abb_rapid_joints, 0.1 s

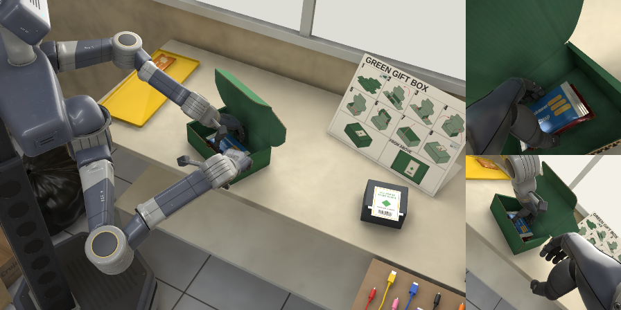R joints 105 75 -79 104 109 -65 -42, 397 -385 166, 17 12 -98, 80 56 21, 47, tips 15 16 124, 21 78 125, 4 78 125, -13 78 121, -28 80 109. L joints -19 82 -99 54 51 -71 84, 545 -176 46, 0 0 -100, -100 0 0, 81, tips 15 1 124, 21 -95 125, 4 -95 125, -12 -95 122, -27 -90 109. Torso joints 512. Base. Camera -214 -1194 1263, 43 56 -71, 80 -59 2
T_ROB_R: MoveAbsJ [105.0,75.3,-79.5,104.2,109.1,-65.1,-41.8], vmax, fine, tool0;
T_ROB_R: g_MoveTo 46.7;
T_ROB_R: Set_thumb [15.2,16.2,124.1];
T_ROB_R: Set_index [20.9,78.0,125.2];
T_ROB_R: Set_middle [3.8,78.0,125.4];
T_ROB_R: Set_ring [-12.7,78.3,121.3];
T_ROB_R: Set_little [-27.6,80.5,109.2];
T_ROB_L: MoveAbsJ [-19.5,82.1,-98.6,53.5,51.0,-70.9,84.0], vmax, fine, tool0;
T_ROB_L: g_MoveTo 80.9;
T_ROB_L: Set_thumb [14.8,0.5,124.3];
T_ROB_L: Set_index [21.0,-95.4,125.4];
T_ROB_L: Set_middle [3.9,-95.3,125.3];
T_ROB_L: Set_ring [-12.3,-95.4,121.5];
T_ROB_L: Set_little [-27.1,-89.8,108.9];
Set_torso [512.1];
Set_base [0.0,0.0,0.0];

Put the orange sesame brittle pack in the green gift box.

T_ROB_R: g_MoveTo 46.3;
T_ROB_R: Set_thumb [15.3,16.9,124.2];
T_ROB_R: Set_index [20.6,77.9,125.2];
T_ROB_R: Set_middle [4.7,77.5,125.3];
T_ROB_R: Set_ring [-12.4,78.7,121.2];
T_ROB_R: Set_little [-27.8,79.8,109.0];
T_ROB_L: MoveAbsJ [-19.5,82.1,-98.6,53.5,51.0,-70.8,83.9], vmax, fine, tool0;
T_ROB_L: g_MoveTo 81.3;
T_ROB_L: Set_thumb [14.8,1.9,124.2];
T_ROB_L: Set_index [21.0,-94.7,125.4];
T_ROB_L: Set_middle [3.9,-94.6,125.2];
T_ROB_L: Set_ring [-12.3,-96.2,121.5];
T_ROB_L: Set_little [-28.1,-95.8,106.9];
